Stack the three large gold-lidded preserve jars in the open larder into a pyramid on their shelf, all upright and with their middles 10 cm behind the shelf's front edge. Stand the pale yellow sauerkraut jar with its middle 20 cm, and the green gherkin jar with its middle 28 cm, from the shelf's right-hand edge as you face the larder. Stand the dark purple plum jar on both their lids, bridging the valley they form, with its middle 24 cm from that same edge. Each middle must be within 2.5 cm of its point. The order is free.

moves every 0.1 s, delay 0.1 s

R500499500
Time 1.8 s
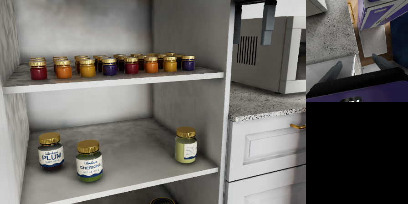C515 R565510442500600500536500407110e614476382

R504503498501499499500
R511510495503498498500
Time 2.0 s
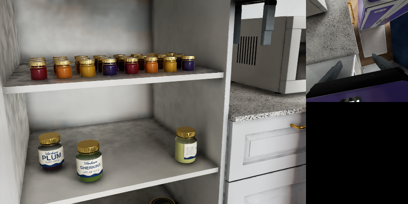C515 R565510442500600500536500407110e614476382

R520519491506497496500
R527527487508496493500
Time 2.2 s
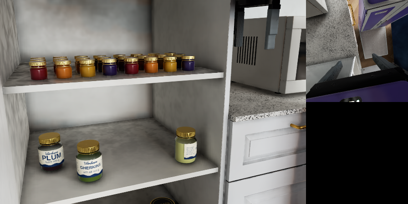C515 R568513441502600503538502408110e615478379

R531533482509496491500
R531536478508496491500
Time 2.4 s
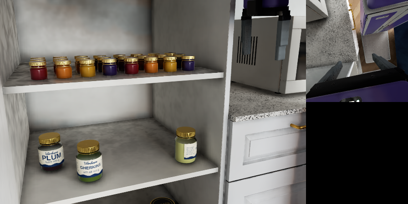C515 R575520438508599510541506409110e618482372

R528538475507497490500
R524539472505498490500
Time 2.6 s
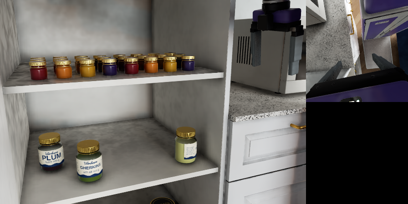C515 R582528433514598516544508411110e621488361

R519540470504500491500
R515540469502502491500
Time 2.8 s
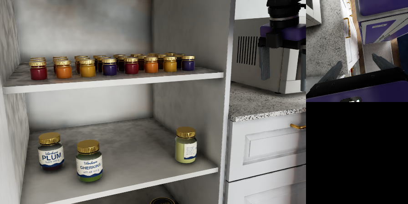C515 R587537427521596520546508411110e622493351

R510542470501503491500e494524467
R504545473501502490500e492524474
